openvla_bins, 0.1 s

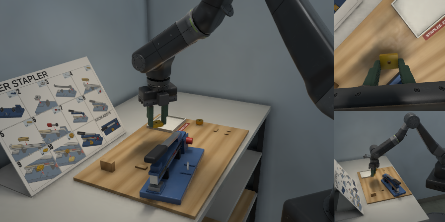R -31 33 1029, -4 88 47, 89 -18 41, 35. Base. Camera 1349, -1 -93 -38

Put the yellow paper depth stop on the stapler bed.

134 122 113 128 120 125 70 128 128 128
